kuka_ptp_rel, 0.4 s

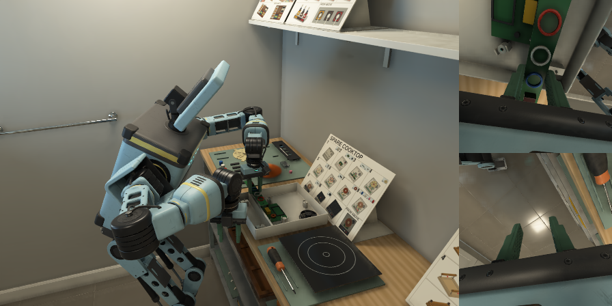R joints 150 72 -112 135 -76 90 -32, 351 -306 152, 0 1 -100, 100 4 0, 44. L joints 120 33 -93 122 92 -88 24, 393 103 89, 1 0 -100, -90 -43 0, 33. Torso joints 410. Base. Camera 521 -1174 855, -16 89 -42, 99 16 -4

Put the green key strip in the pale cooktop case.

R: PTP_REL {A1 0.06, A2 -0.15, A3 0.06, A4 0.04, A5 0.09, A6 0.01, A7 0.18}
L: PTP_REL {A1 -1.68, A2 -13.99, A3 0.51, A4 -7.65, A5 -1.21, A6 -0.06, A7 6.40}
L: GRIP(21.6)
